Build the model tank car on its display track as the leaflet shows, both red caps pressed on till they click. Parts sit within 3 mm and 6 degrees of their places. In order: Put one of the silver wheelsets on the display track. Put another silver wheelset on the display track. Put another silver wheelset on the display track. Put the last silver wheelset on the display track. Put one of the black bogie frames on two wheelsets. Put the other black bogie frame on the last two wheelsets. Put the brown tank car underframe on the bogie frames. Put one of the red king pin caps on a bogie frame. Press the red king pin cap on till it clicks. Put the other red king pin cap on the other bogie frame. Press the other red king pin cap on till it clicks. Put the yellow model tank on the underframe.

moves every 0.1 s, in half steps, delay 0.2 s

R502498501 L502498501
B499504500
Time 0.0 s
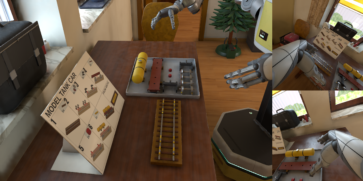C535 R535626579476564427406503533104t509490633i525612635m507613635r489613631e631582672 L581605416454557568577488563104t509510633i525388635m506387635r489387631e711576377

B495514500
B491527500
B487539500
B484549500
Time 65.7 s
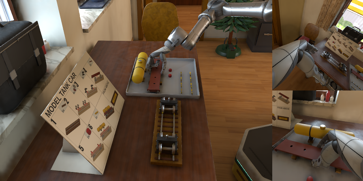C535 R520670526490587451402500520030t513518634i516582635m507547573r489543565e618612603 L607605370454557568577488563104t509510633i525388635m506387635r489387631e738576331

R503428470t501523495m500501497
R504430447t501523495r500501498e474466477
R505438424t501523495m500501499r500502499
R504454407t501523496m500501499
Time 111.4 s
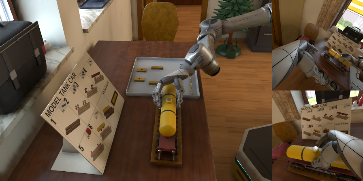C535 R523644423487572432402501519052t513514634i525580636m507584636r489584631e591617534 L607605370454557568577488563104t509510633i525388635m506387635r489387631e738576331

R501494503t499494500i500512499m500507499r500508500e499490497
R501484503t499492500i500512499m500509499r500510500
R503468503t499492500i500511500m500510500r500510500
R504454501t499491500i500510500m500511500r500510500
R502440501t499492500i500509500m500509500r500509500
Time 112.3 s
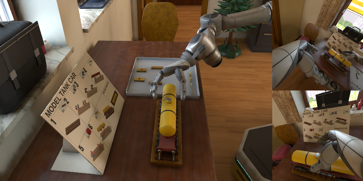C535 R524630423487572432402501519087t510499634i525602635m507603635r489604632e590607535 L607605370454557568577488563104t509510633i525388635m506387635r489387631e738576331

R556478557489500501500
R566490564487500500500
R566498563487500500500e516528576
R557500553489498501500e516520564
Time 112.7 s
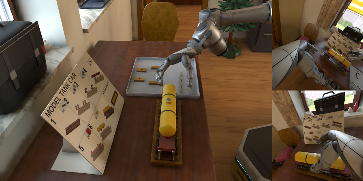C535 R531623431486568428402501520087t510500634i525603635m507603635r489604632e590607546 L607605370454557568577488562104t509510633i525388635m506387635r489387631e738576331

R541502538492498500500e513514546
R523502522
R512500510
hold
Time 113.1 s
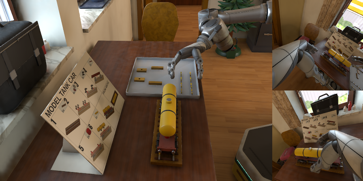C535 R543623441485562423402502520087t510500634i525603635m507603635r489604632e594612560 L607605370454557568577488563104t509510633i525388635m506387635r489387631e738576331

hold
hold
hold
hold
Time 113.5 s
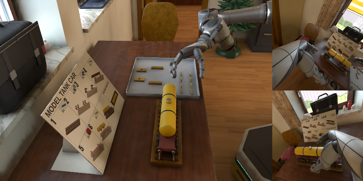C535 R544623442486562423402502519087t510500634i525603635m507603635r489604632e594612561 L607605370454557568577488563104t509510633i525388635m506387635r489387631e738576331

hold
hold
hold
hold
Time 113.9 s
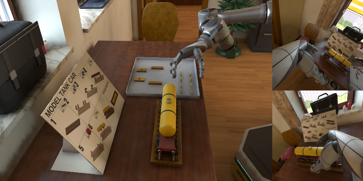C535 R544623442486562423402502519087t510500634i525603635m507603635r489604632e594612561 L607605370454557568577488563104t509510633i525388635m506387635r489387631e738576331

hold
hold
hold
hold
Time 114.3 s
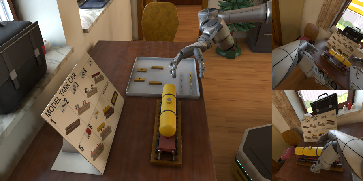C535 R544623442486562423402502519087t510500634i525603635m507603635r489604632e594612561 L607605370454557568577488563104t509510633i525388635m506387635r489387631e738576331

done
